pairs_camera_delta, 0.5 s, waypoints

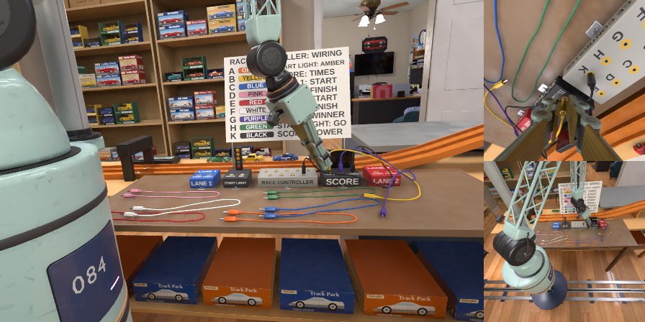R 241 0 849, 53 77 36, -36 -18 92, 11. Base. Camera 303, -7 -97 -25

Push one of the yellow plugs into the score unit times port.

position x=+1 y=+17 z=+4 rotation rx=-1.0 ry=-0.1 rz=+0.2 grip=-10 | base forward=+0 left=+0 turn_left=+0.0
